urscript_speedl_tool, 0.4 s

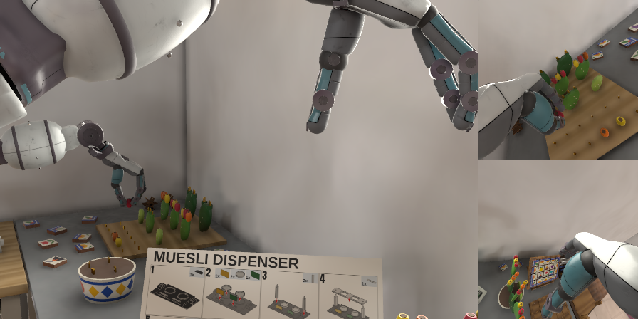R 152 68 550, 10 99 -3, 95 -10 -28, 119, tips 21 -14 152, 30 130 154, 6 130 155. L -359 501 1700, -1 100 3, -94 0 -33, 10, tips 22 -41 153, 34 -71 154, 9 -71 155. Camera 629, 0 21 98, 100 -1 0

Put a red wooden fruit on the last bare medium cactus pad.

speedl(in_tool([0.001, 0.000, 0.000, 0.00, 0.00, 0.00]), a=5) # right
rq_move(0) # right
set_thumb([0.000, 0.000, 0.000]) # right
set_index([0.000, 0.000, 0.000]) # right
set_middle([0.000, 0.000, 0.000]) # right
speedl(in_tool([0.052, -0.117, -0.033, -0.01, -0.05, -0.17]), a=5) # left
rq_move(255) # left
set_thumb([0.000, 0.000, 0.000]) # left
set_index([0.000, 0.000, 0.000]) # left
set_middle([0.000, 0.000, 0.000]) # left
